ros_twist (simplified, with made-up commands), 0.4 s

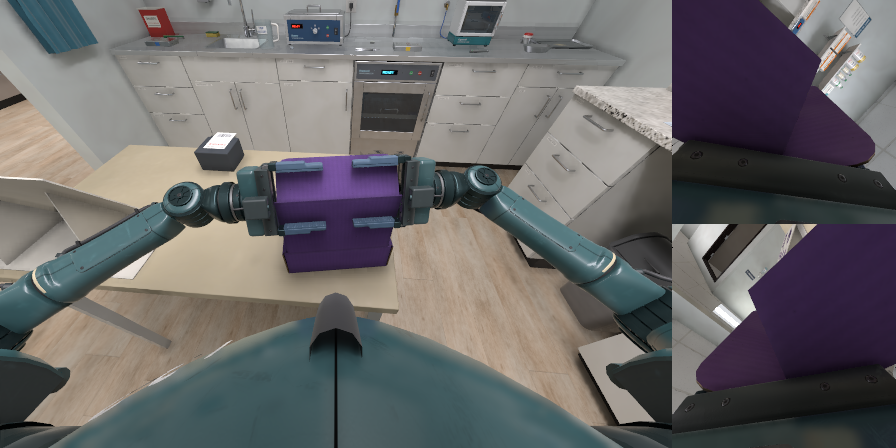R 410 -41 1032, -7 100 -1, -43 -4 -90, 95. L 401 31 1032, 10 -99 -1, 42 3 91, 95. Base. Head 0 49. Camera 107 0 1297, 66 0 -75, 0 -100 0

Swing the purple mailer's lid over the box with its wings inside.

right_twist: {linear: {x: 0.126, y: 0.013, z: -0.038}, angular: {x: -0.07, y: 0.88, z: 0.02}}
right_gripper: {position: 0.095}
left_twist: {linear: {x: 0.126, y: 0.011, z: -0.033}, angular: {x: -0.08, y: 0.91, z: 0.00}}
left_gripper: {position: 0.095}
cmd_vel: {linear: {x: 0.000, y: 0.000}, angular: {z: 0.000}}
head: {pan: 0.00, tilt: 0.00}
